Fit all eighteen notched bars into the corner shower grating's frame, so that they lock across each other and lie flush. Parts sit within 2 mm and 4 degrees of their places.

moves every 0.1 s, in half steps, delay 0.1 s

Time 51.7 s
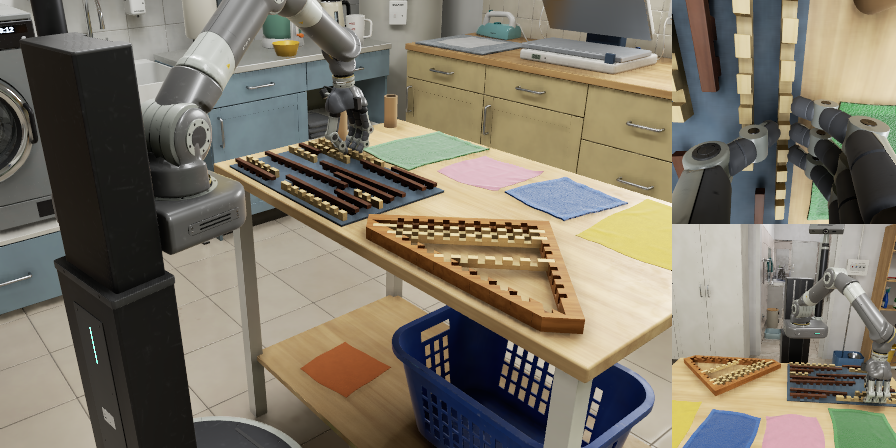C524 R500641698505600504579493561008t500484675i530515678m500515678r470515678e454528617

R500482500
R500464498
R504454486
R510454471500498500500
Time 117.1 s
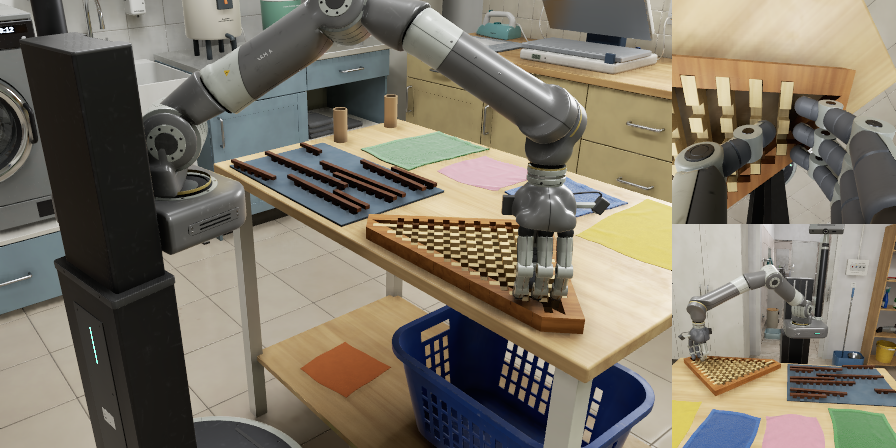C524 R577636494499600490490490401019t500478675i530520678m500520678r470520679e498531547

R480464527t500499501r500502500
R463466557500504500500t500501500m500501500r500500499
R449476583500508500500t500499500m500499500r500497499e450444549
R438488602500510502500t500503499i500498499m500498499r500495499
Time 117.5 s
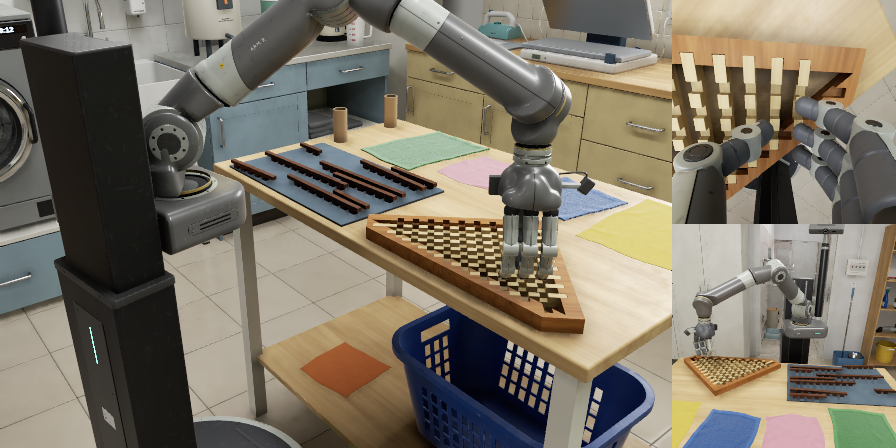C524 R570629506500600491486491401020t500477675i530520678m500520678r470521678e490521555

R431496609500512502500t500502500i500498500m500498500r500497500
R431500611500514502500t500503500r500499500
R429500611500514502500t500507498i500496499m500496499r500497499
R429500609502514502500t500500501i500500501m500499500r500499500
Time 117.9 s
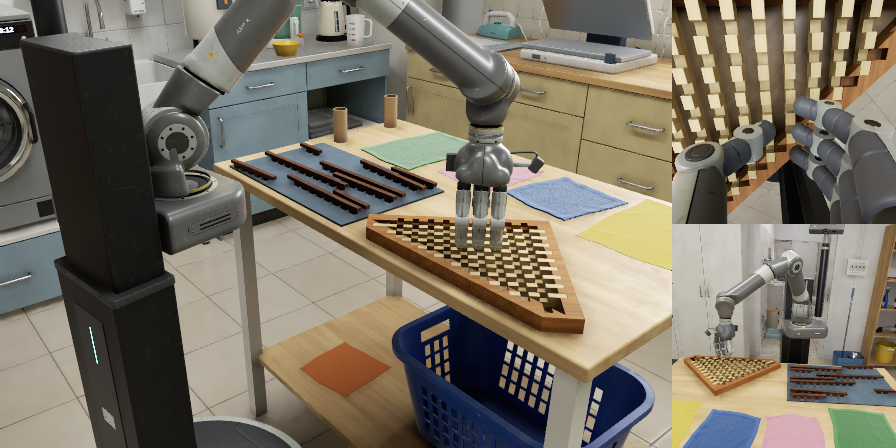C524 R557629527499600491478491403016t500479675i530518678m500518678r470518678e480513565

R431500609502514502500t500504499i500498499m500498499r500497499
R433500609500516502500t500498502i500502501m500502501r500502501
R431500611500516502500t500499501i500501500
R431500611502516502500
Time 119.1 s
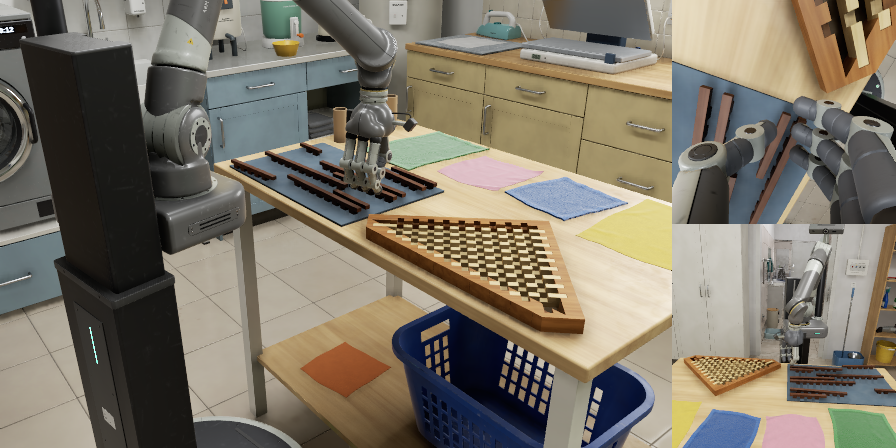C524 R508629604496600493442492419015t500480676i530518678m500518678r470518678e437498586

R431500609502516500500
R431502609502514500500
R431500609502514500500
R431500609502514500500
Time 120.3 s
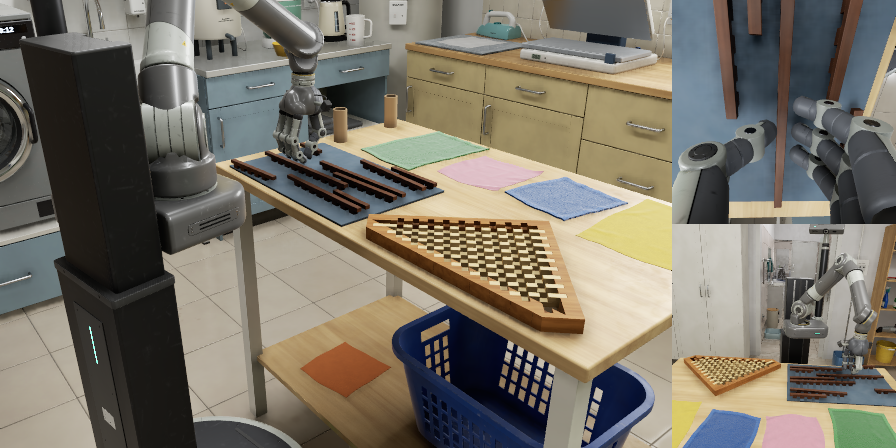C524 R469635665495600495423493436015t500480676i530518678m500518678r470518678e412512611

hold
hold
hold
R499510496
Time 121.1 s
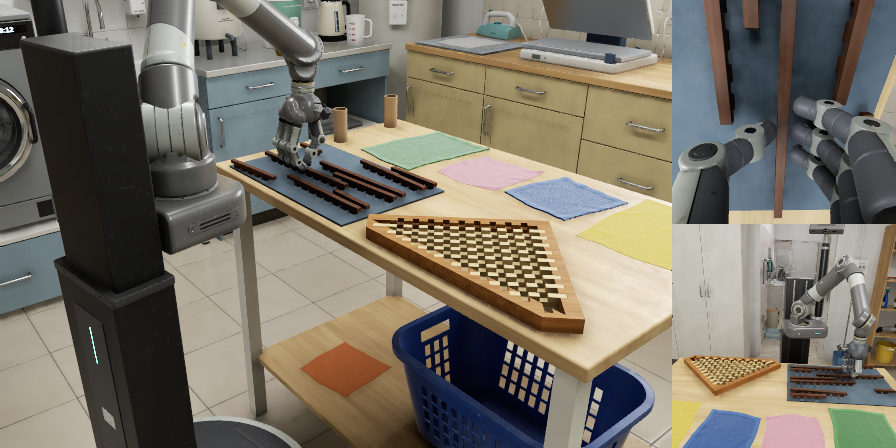C524 R469639664494600496423493436015t500480676i530518678m500518678r470518678e412514613

R500510500t500504500i500496500m500496500r500496500
R500504500t500505500i500495500m500495500r500495500
R500502498t500505500m500495500r500495500
Rt500501500i500499500m500499500r500499500
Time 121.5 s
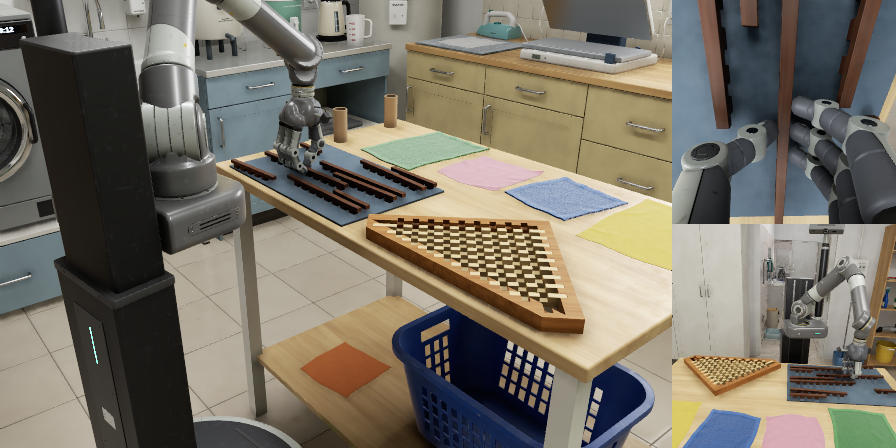C524 R469641664494600496423493436010t500482676i530515678m500516679r470516678e412515614

Rt500506498i500498499m500497499r500498499
Rt500511495i500495498m500495498r500495498
Rt500515493i500493497m500492497r500493497
Rr500493497
Rt500514494i500492497m500491497r500492497
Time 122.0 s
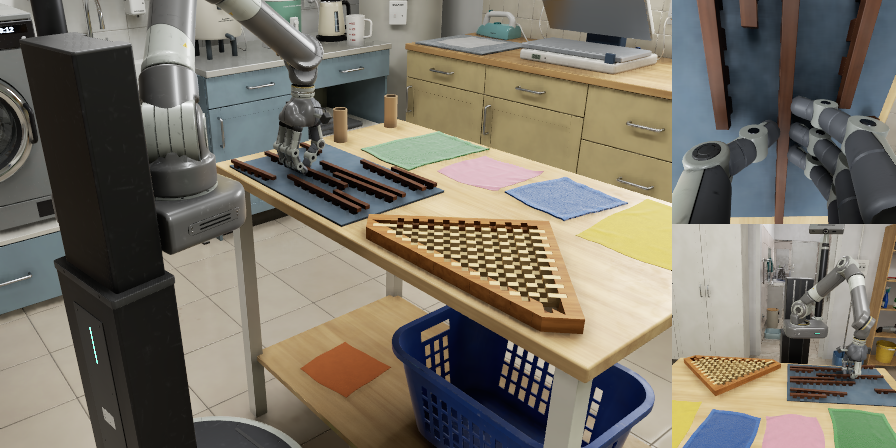C524 R469641664495600496423493436008t500484675i530515678m500515678r470515678e412515614

hold
hold
R500482500
R502466498
R507456491500498500500
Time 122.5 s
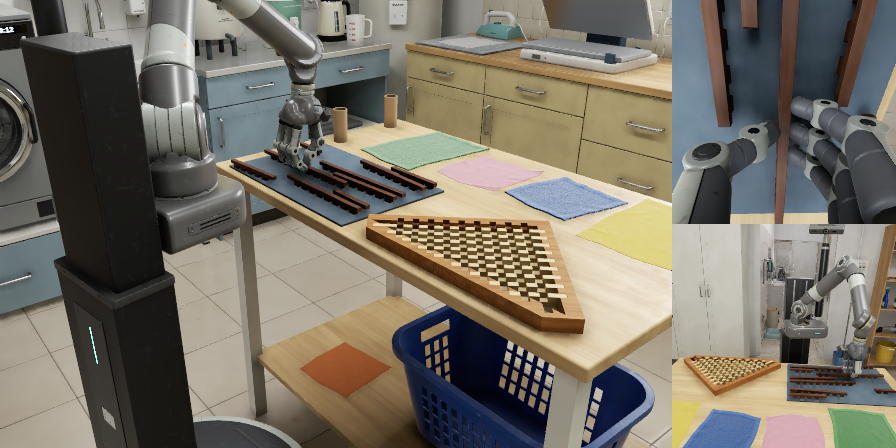C524 R469637664495600496423493436008t500484675i530515678m500515678r470515678e412513612

R515454480500494500500
R537464457500486500500
R557476432498478500500
R571488416498470500500
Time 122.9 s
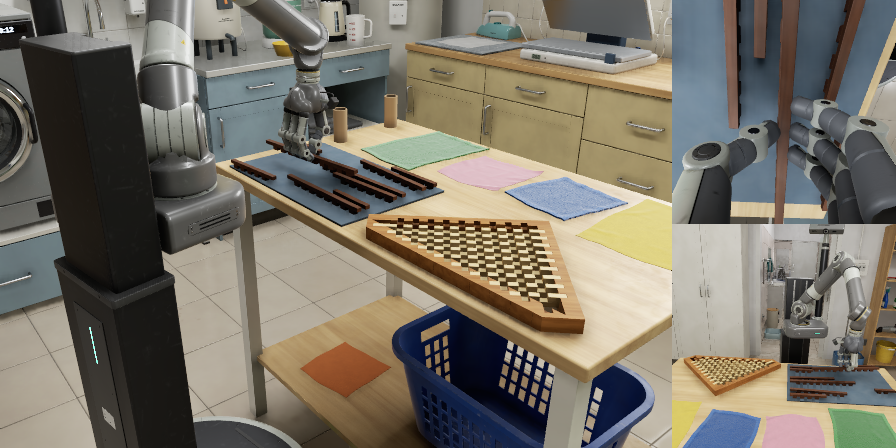C524 R475630657495600496429493430008t500484675i530515678m500515678r470515678e414509607

R575496406500464500500
R577500402500460500500
R579500403498456500500
R579498403498454500500
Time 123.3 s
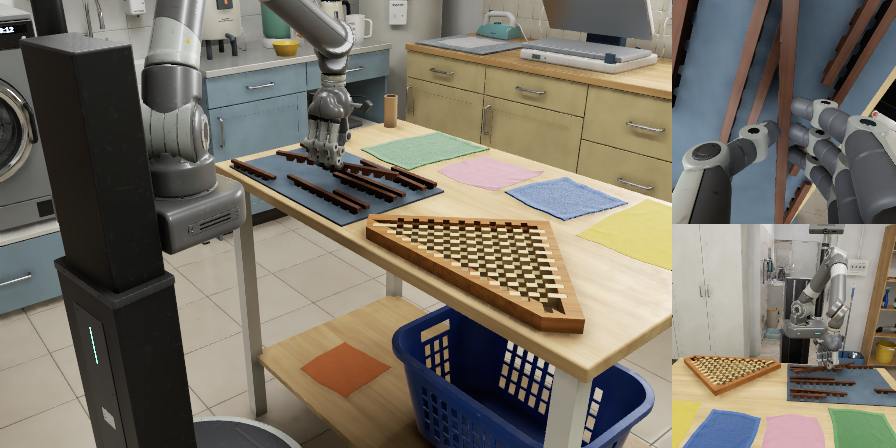C524 R494629633497600494456493410008t500484675i530515678m500515678r470515678e427502597

R579498403498452500500
R579498403498450500500
R579500403498450500500
R577500402500448500500
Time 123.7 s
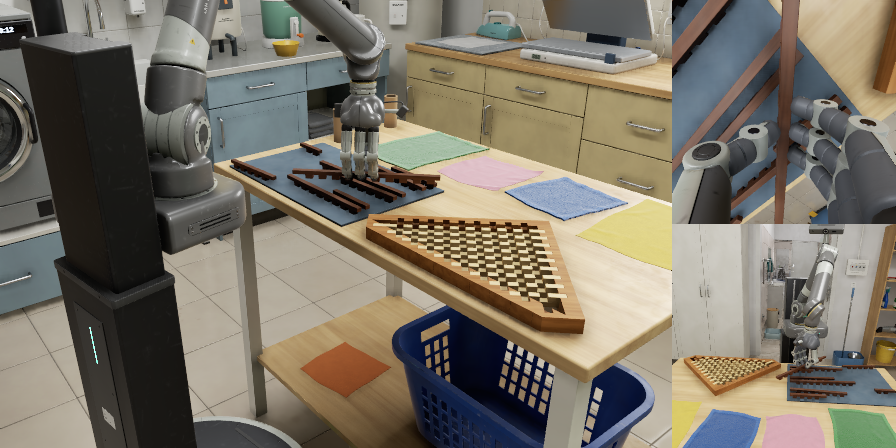C524 R512629611499600493493493401008t500484675i530515678m500515678r470515678e438501591

R579500403500446498500
R579500403498446498500
R577498402498446498500
R577498402500446500500
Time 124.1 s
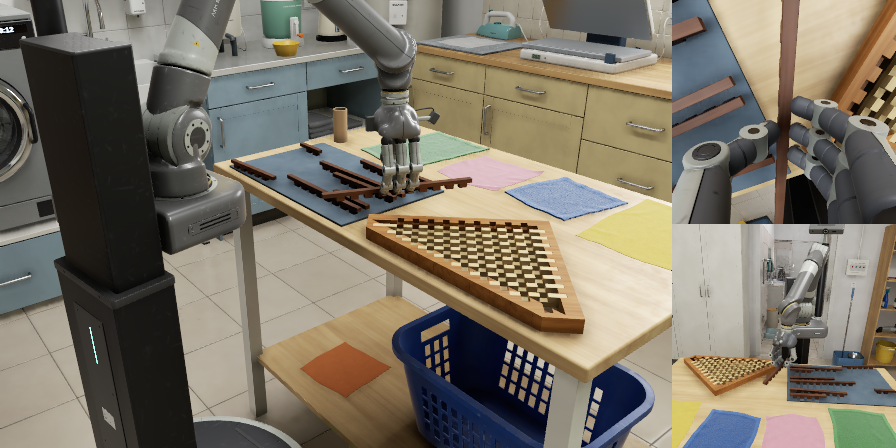C524 R530629589502600493534492406008t500484675i530515678m500515678r470515678e450501583

R579498403500446500500
R579500403498448498500
R577500402498448498500
R577498402500448498500
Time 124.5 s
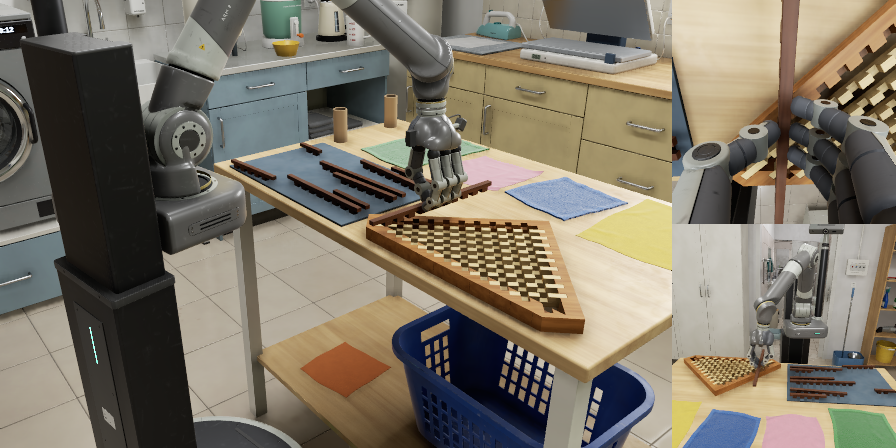C524 R548629568505600494569492428008t500484675i530515678m500515678r470515678e463504575

R580500401500452498500
R580498401500454498500
R577498402500456498500
R579500403500458498500
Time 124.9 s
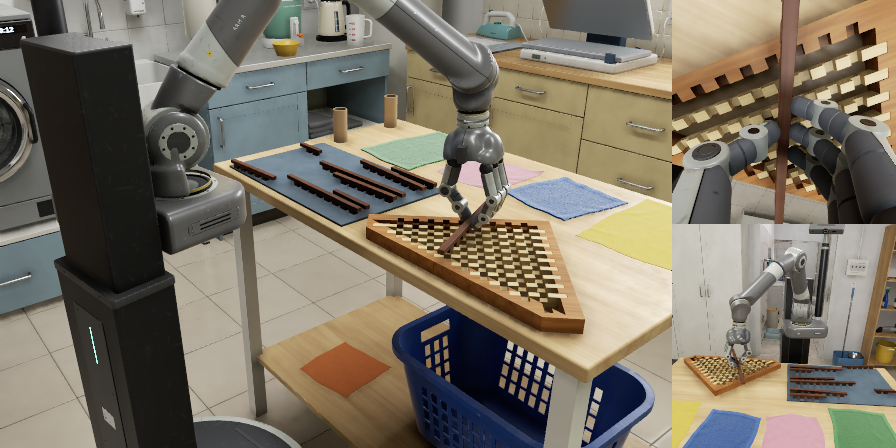C524 R565629545507600496590492457008t500484675i530515678m500515678r470515678e477510563

R577502404500460498500
R572506410500466498500
R563510420500474498500
R545518444500482498500
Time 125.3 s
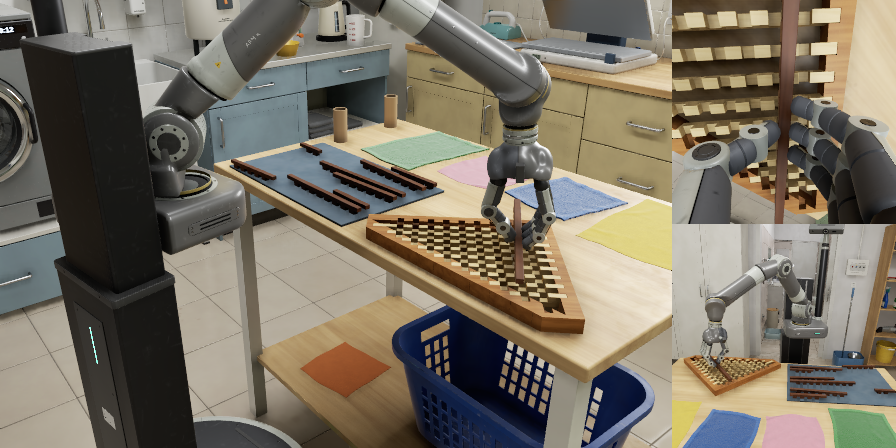C524 R581630525508600499598492482008t500484675i530515678m500515678r470515678e490520550

R527524470500490498500
R512516490
R502504498
hold
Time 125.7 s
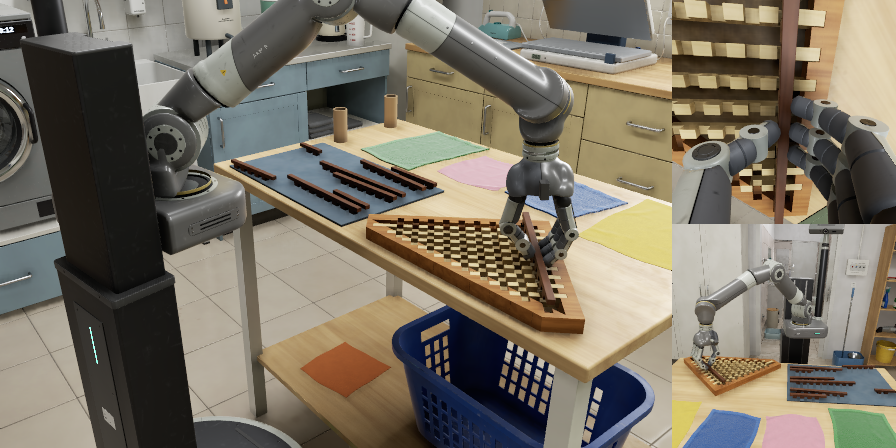C524 R585634521508600499599492487008t500484675i530515678m500515678r470515678e493524547

hold
R498500500498500498500
R496502497497500495500
R496504499
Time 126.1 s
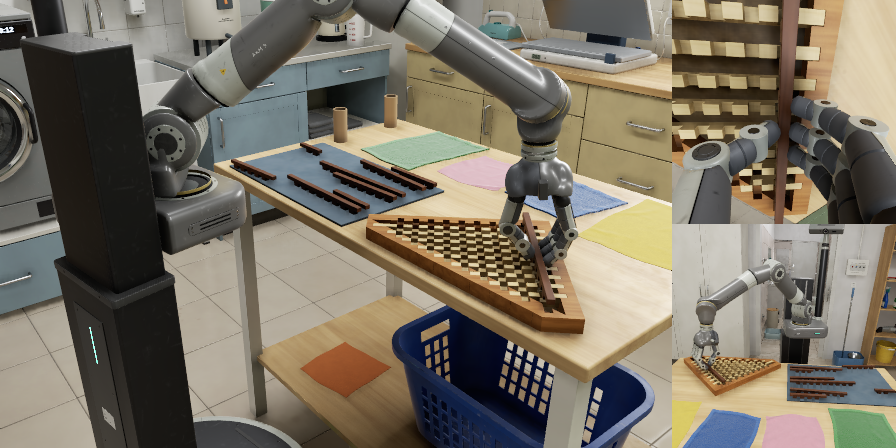C524 R585634521510600498599490487008t500484675i530515678m500515678r470515678e493523547

R498508500
R500510500
R500512500
R500510500
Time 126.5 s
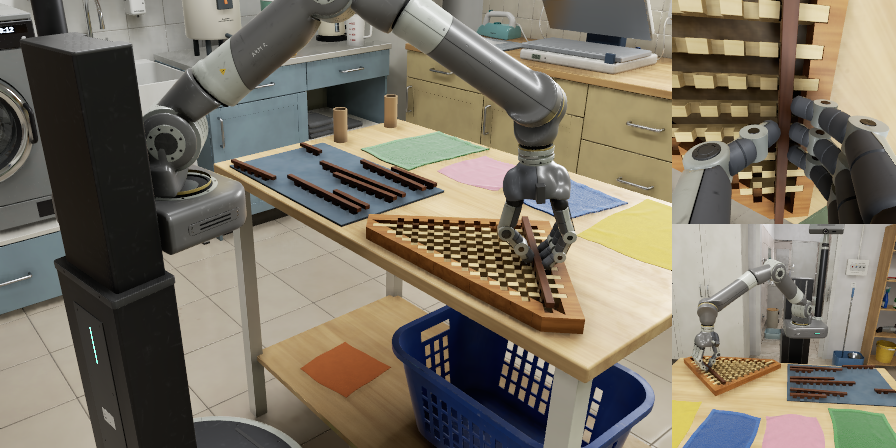C524 R585636521510599498599489487008t500484675i530515678m500515678r470515678e493523548

R500508500
R500506500
R498504500
hold
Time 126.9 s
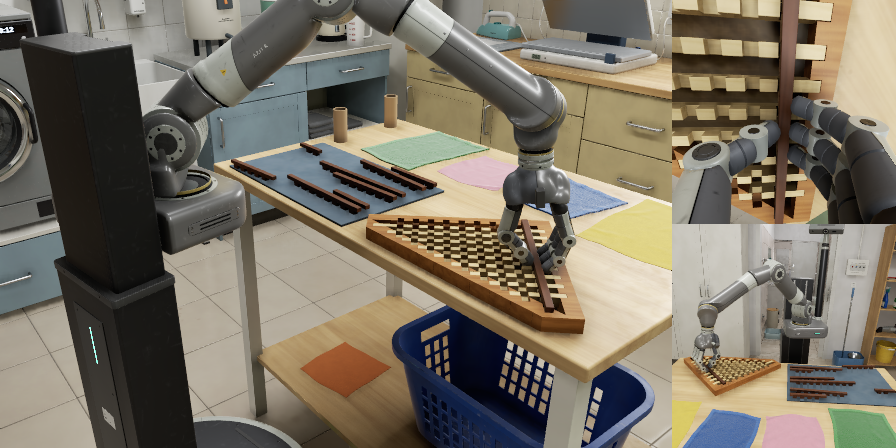C524 R585638521510599498599489487008t500484675i530515678m500515678r470515678e493524548

R500502500
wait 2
Rt500510497i500494498m500493497r500494498
Rt500503499i500498499m500498499r500498499
Rt500499500i500501500m500501500r500501500
Rt500498500i500502500m500502500r500502500
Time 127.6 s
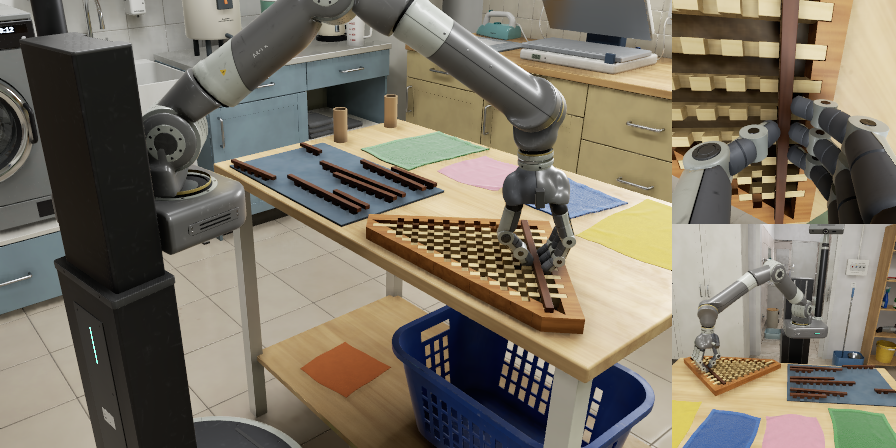C524 R585638521510599498599489487009t500483676i530515678m500515678r470516678e493524548

Rt500497500i500503500m500503500r500503500
Rt500496500i500504500m500504500r500504500
Rt500496500
Rt500496500
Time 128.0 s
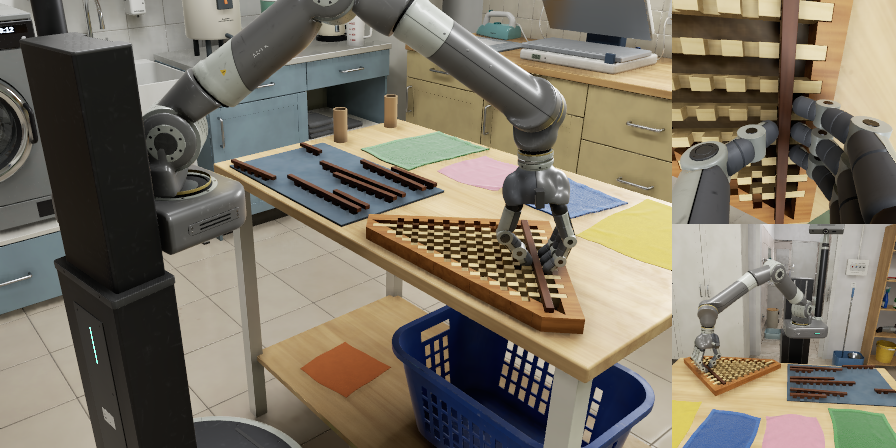C524 R585638521510599498599489487013t500481675i530518678m500518678r470518678e493524548

Rt500496500i500502500m500502500
R500500500m500502500
Rt500497500i500502500
Rm500502500
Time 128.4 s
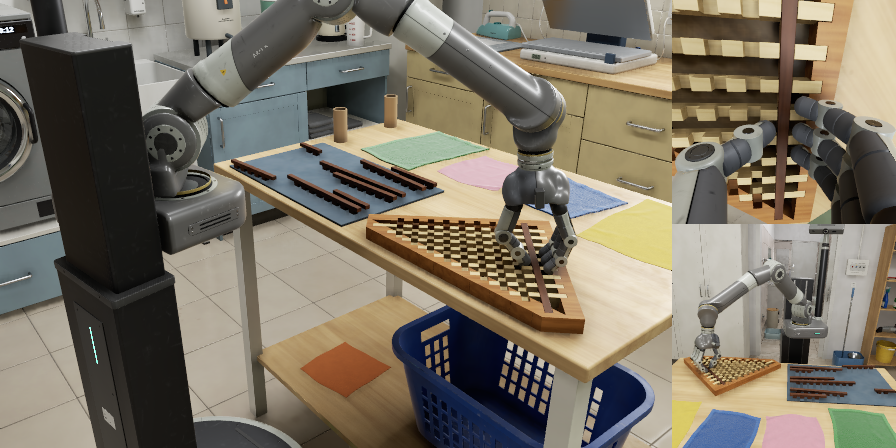C524 R585638521510599498599489487019t500478675i530520678m500520678r470520678e493524548

R500496500
R498480502
R495466509t500500501
R481462532500496500500t500501501
R465468555500492500500t500502501i500497500m500497500r500498500
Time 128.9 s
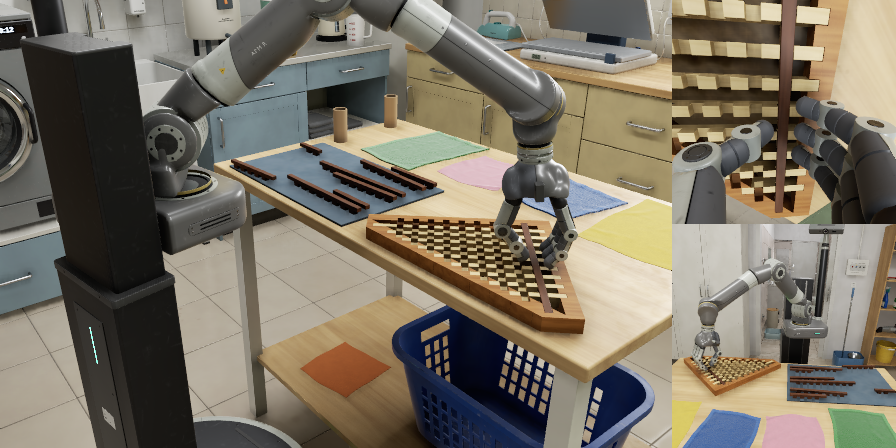C524 R584633523511599498599489487021t500476675i530521678m500521678r470520678e490520549

R450478579500488500500t500501500i500499500m500498500
R439490596500484502500t500506498i500496499m500495499r500495499
R434498603500482502500t500502499i500499500m500499499r500499499
R434500605502482502500t500505498i500498499m500498499r500498499
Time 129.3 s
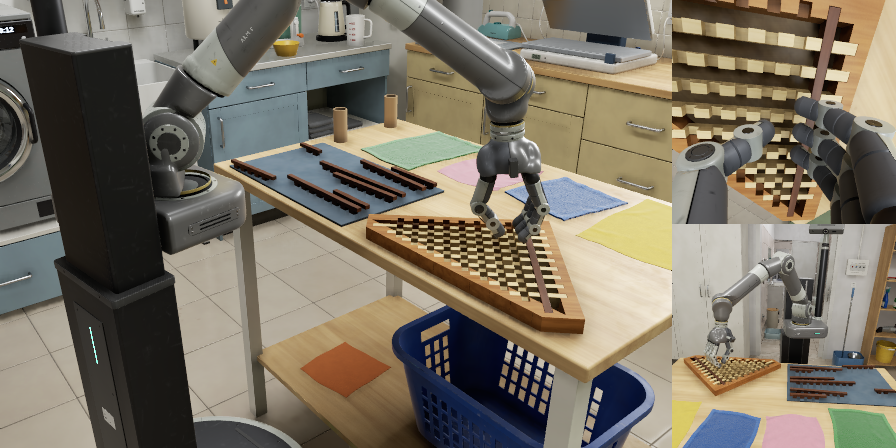C524 R574629538511599499599489496017t500478676i530519678m500519678r470518678e481512555

R434498605502480502500t500499500i500501500m500500501r500500501
R434498603499478504500t500502500i500499500m500499500r500498500
R434500603499478504500t500505499i500498500m500497500r500497500
R436502604500478502500m500497499r500497499
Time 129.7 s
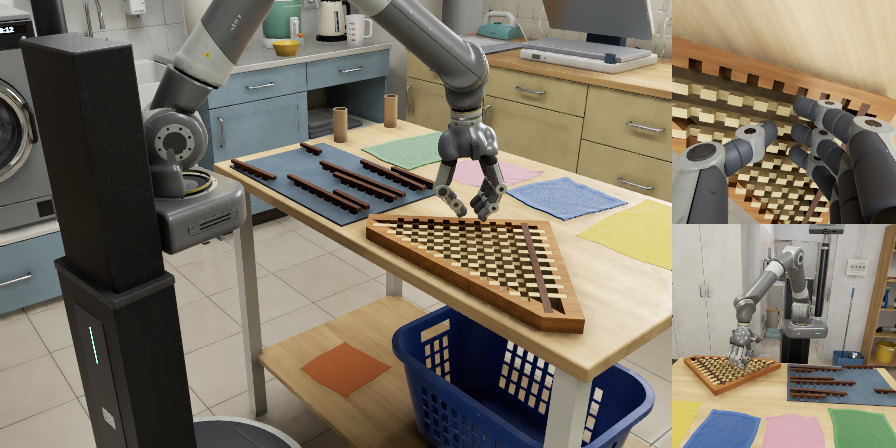C524 R559629562510599500599490511013t500481675i530518677m500518678r470517678e470504562

R436500604500476502500t500498501i500501500m500501500r500502500
R434500603502476502500i500502501
R434500603502476502500
R434500603500476502500
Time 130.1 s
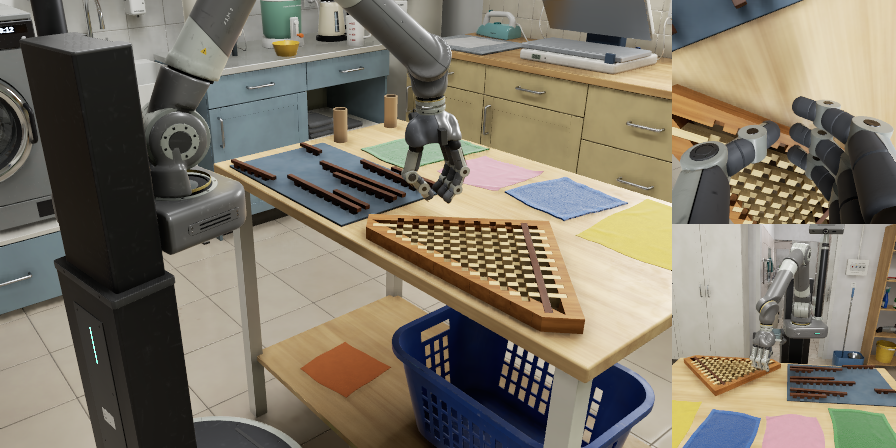C524 R542629588509600503595491531012t500482675i530518678m500517678r470517678e459500568

R436500606500476502500
R434500603500478502500
R434500603500480502500
R434500603500480502500
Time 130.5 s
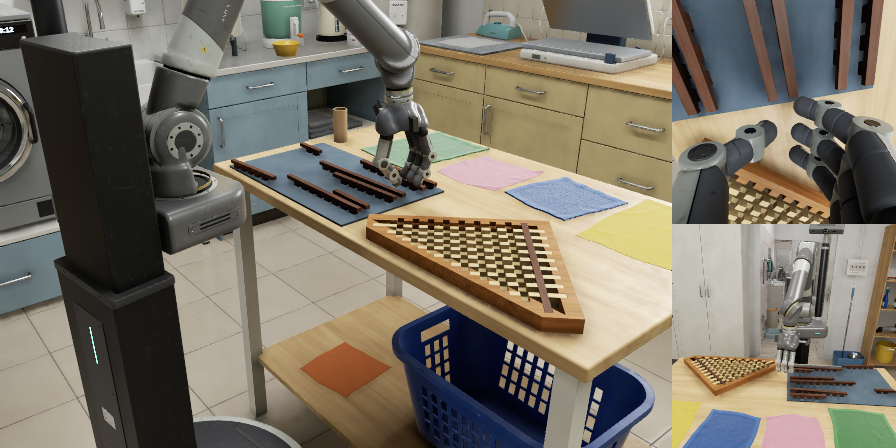C524 R529629608508600503589492546014t500480675i530518678m500518678r470518678e454499572

R436500606502480502500
R436500602502482502500
R439508594500484502500
R447516583500488500500
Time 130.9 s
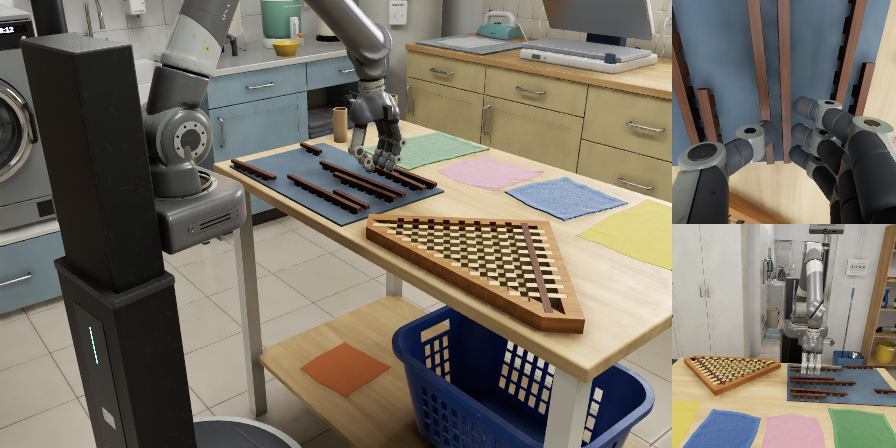C524 R513629634506600504580493560014t500480675i530518678m500518678r470518678e450500581

R465526557500492500500
R479530529
R492520513502498500500
hold
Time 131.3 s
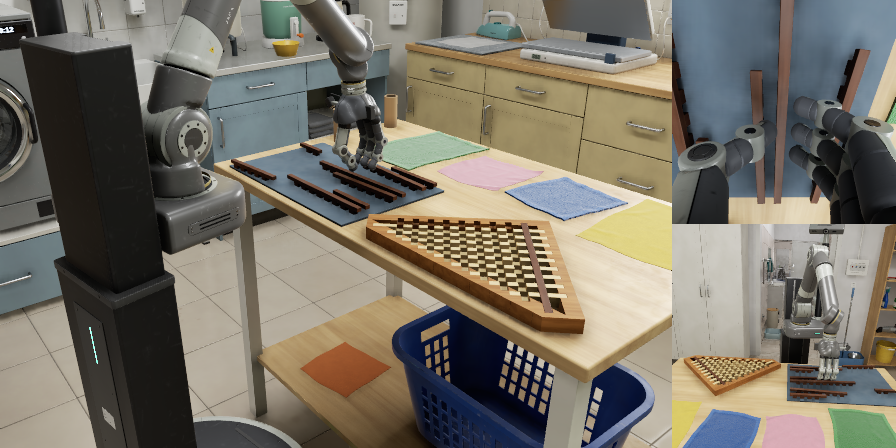C524 R506635645506600504577493564014t500480675i530518678m500518678r470518678e450503587

hold
hold
R502510500
R504518503
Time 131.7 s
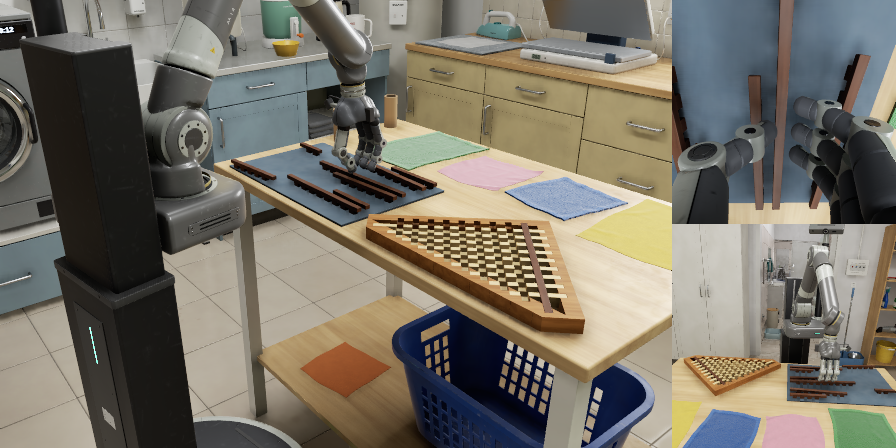C524 R506635645506600504576493564014t500480675i530518678m500518678r470518678e451503587

R504516503
R502512500
R498510498
R496512497
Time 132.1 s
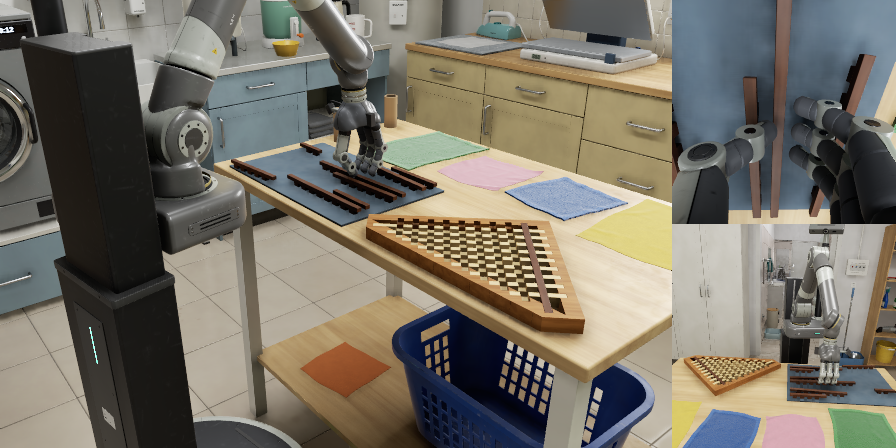C524 R506639646506600504576493564014t500480675i530518678m500518678r470518678e452504588

R496512497
R496510497t500503500i500496500m500497500r500497500
Rt500504500i500495500m500496500r500496500
Ri500495500r500496500
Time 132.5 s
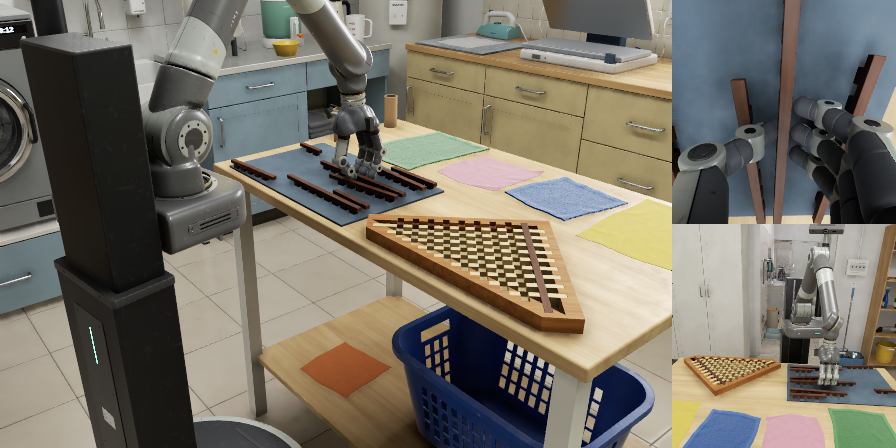C524 R505641645506600504576493564012t500481675i530517678m500517678r470517678e452505589

Rt500499500i500499500m500499500r500499500
Rt500504498i500498499m500499499r500498499
Rt500510496i500495498m500496498r500496498
Rt500515494i500493497m500494498r500494498
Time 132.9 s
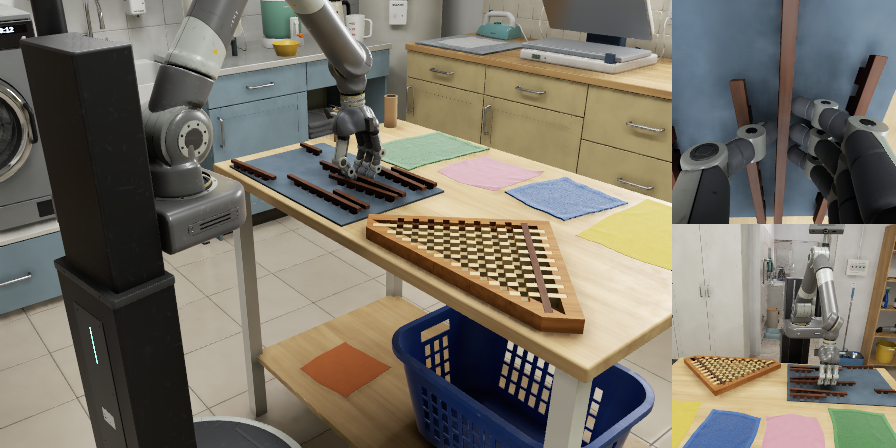C524 R505641645506600504576493564010t500482676i530515678m500515678r470515678e452505589

Rm500494498r500494498
Ri500492497m500493498r500493498
hold
Rt500512495
R500498500r500493497
R500482500
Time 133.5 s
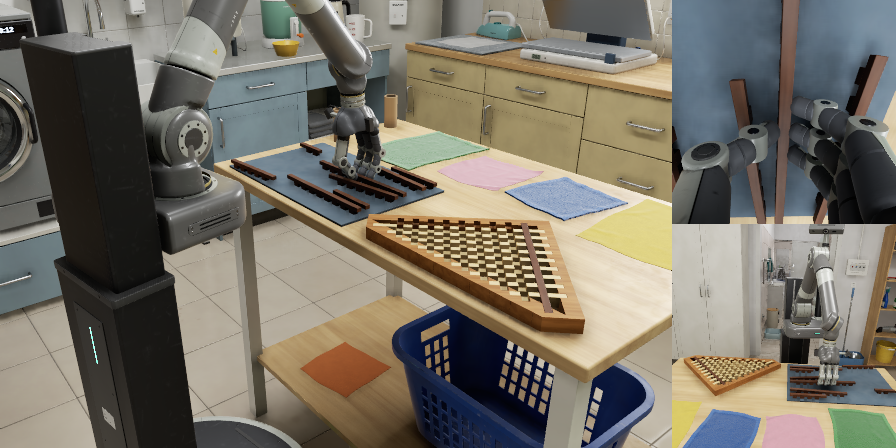C524 R505641645506600504576493564008t500484675i530515678m500515678r470515678e452505589

R500464498
R506454487500502500500
R516454472500506502500
R537466445500510502500
